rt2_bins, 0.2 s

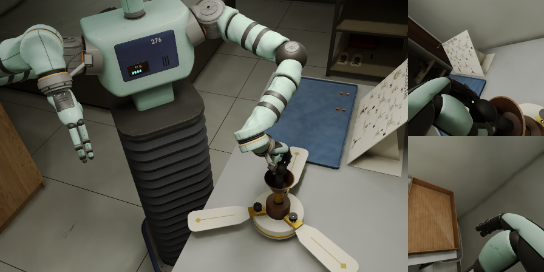R 470 -240 1410, 0 0 -100, 100 0 0, 81, tips 13 -10 103, 18 89 104, 3 90 105. L 455 246 1074, 0 1 -100, 29 -96 -1, 34, tips 17 -18 104, 18 -65 105, 3 -63 105. Base. Camera 1129 -182 1938, -71 22 -67, 38 92 -10

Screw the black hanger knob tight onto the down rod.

0 128 128 128 128 128 128 0 128 128 128 128 128 128 128 128 128 128 128 128 127 129 117 197 128 128 128 128 128 128 128 128 128 128 128 128
